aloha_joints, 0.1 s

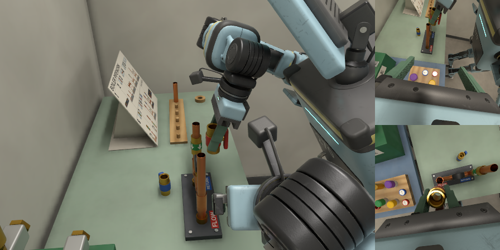R joints 143 12 -83 105 -85 98 97, 439 14 291, 34 -1 -94, -5 -100 0, 35. L joints 101 61 -26 102 131 -104 142, 417 288 367, -8 -74 -67, -99 11 0, 110. Torso joints 363. Base. Camera 544 605 698, -7 -85 -52, -99 10 -3
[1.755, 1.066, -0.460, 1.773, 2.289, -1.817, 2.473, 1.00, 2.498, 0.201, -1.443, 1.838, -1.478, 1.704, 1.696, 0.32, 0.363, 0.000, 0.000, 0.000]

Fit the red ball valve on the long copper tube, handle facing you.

[1.752, 1.067, -0.459, 1.775, 2.290, -1.816, 2.472, 1.00, 2.491, 0.202, -1.447, 1.846, -1.485, 1.698, 1.700, 0.22, 0.364, 0.000, 0.000, 0.000]
